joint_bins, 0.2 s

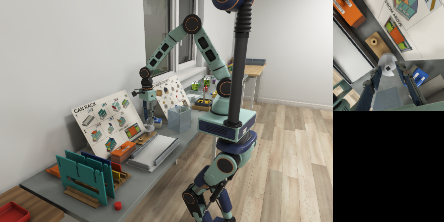R joints -31 25 -3 114 2 40 -53, 416 208 122, 0 0 -100, 98 -18 0, 46. Torso joints 361. Base. Camera -424 1069 620, 59 -73 -35, -78 -62 -2

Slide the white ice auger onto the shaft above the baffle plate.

128 128 128 128 128 128 128 11 128 128 128 128
